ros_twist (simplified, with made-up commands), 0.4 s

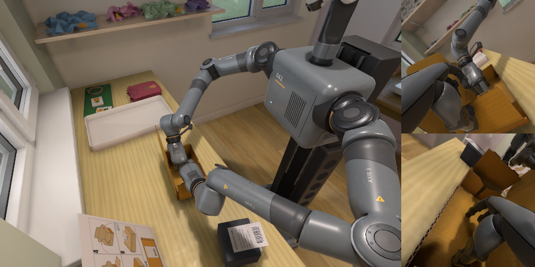R 499 -97 18, 1 0 -100, -1 100 0, 54, tips 17 -1 124, 28 94 125, 6 44 69, -13 41 62. L 489 44 131, 9 -41 -91, -18 89 -42, 20, tips 17 -21 107, 26 -72 109, 6 -44 75, -13 -41 67. Base. Camera 565 489 783, -19 -70 -69, -96 28 -2

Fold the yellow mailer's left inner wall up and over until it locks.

right_twist: {linear: {x: 0.000, y: 0.000, z: 0.000}, angular: {x: 0.00, y: 0.00, z: 0.00}}
right_gripper: {position: 0.055}
right_thumb: {thumb_x: 0.000, thumb_y: 0.000, thumb_z: 0.000}
right_index: {index_x: 0.000, index_y: 0.005, index_z: -0.001}
right_middle: {middle_x: 0.000, middle_y: 0.000, middle_z: 0.007}
right_ring: {ring_x: 0.000, ring_y: -0.001, ring_z: 0.002}
left_twist: {linear: {x: -0.005, y: 0.052, z: 0.070}, angular: {x: 0.54, y: 0.12, z: 0.04}}
left_gripper: {position: 0.021}
left_thumb: {thumb_x: 0.002, thumb_y: 0.002, thumb_z: 0.003}
left_index: {index_x: 0.000, index_y: 0.000, index_z: 0.000}
left_middle: {middle_x: 0.000, middle_y: 0.000, middle_z: 0.000}
left_ring: {ring_x: 0.000, ring_y: 0.000, ring_z: 0.000}
cmd_vel: {linear: {x: 0.000, y: 0.000}, angular: {z: 0.000}}
